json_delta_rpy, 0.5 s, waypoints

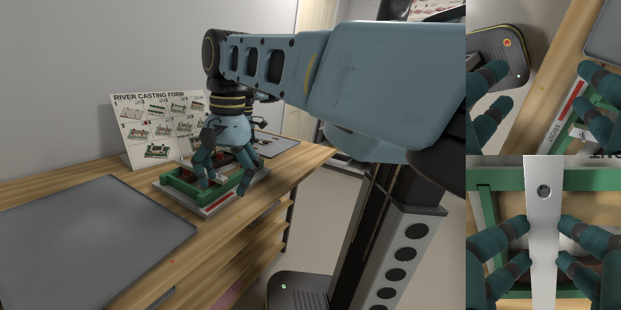R 382 -113 97, 2 0 -100, 51 86 1, 19, tips 19 -17 130, 19 18 131, -19 18 131, -19 -17 130. L 394 238 171, 0 0 -100, 98 -22 0, 56, tips 19 36 131, 19 -36 131, -19 -36 131, -19 36 131. Base. Camera 351 587 376, 8 -92 -39, -99 -10 4

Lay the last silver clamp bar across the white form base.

{"right": {"position": {"x": -0.2, "y": 0.6, "z": -18.4}, "rotation": {"roll": 0.5, "pitch": 0.2, "yaw": 0.0}, "grip": 0.04, "thumb": {"thumb_x": 0.2, "thumb_y": 29.1, "thumb_z": -15.0}, "index": {"index_x": -1.0, "index_y": -44.0, "index_z": -33.9}, "middle": {"middle_x": -1.0, "middle_y": -45.8, "middle_z": -33.9}, "ring": {"ring_x": 0.0, "ring_y": 44.1, "ring_z": -33.4}}, "left": {"position": {"x": -0.4, "y": -0.6, "z": 0.3}, "rotation": {"roll": -0.2, "pitch": 0.1, "yaw": 0.0}, "index": {"index_x": 0.0, "index_y": -0.4, "index_z": 0.0}, "middle": {"middle_x": 0.0, "middle_y": -0.3, "middle_z": 0.0}, "ring": {"ring_x": 0.0, "ring_y": 0.3, "ring_z": 0.0}}, "base": {"forward": 0.1, "left": -0.1, "turn_left": 0.0}}
